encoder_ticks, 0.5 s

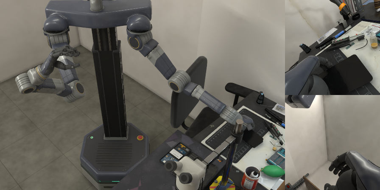R joints -19 62 37 83 98 -97 -59, 459 -25 1346, 5 100 -6, -35 7 93, 31, tips 15 24 124, 22 70 125, 4 69 125, -13 70 122, -28 72 109. L joints 57 56 -13 20 -32 -65 94, 342 771 778, 4 14 -99, 63 -78 -8, 64, tips 14 -6 124, 24 -87 125, 7 -82 124, -10 -42 59, -21 -41 53. Torso joints 591. Camera 1492 278 2074, -75 -3 -66, -2 100 -2
1828,2751,2467,2989,3158,945,1378,31,15,24,124,22,70,125,4,69,125,-13,70,122,-28,72,109,2696,2689,1902,2272,1679,1312,3117,64,14,-6,124,24,-87,125,7,-82,124,-10,-42,59,-21,-41,53,591

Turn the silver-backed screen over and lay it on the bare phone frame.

1828,2751,2467,2990,3158,946,1378,31,15,24,124,22,70,125,4,69,125,-13,69,122,-28,72,109,2697,2689,1904,2270,1681,1314,3115,94,15,8,124,24,-98,125,7,-104,125,-10,-42,62,-21,-39,56,591
